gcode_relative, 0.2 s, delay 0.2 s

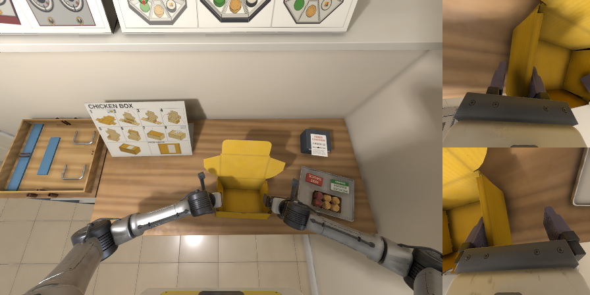R 279 -241 91, 35 6 -93, -13 -98 -11, 94. L 286 27 92, 17 -26 -95, 6 -96 27, 37. Base. Head 0 69. Camera 216 0 885, 36 0 -93, 0 -100 0

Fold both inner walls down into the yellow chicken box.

T1 G91 G1 X-2.6 Y-0.9 Z-7.4 A-0.3 B-5.8 C0.7 S94.0
T2 G91 G1 X-5.1 Y-0.4 Z-9.1 A-0.7 B-5.7 C0.4 S36.0
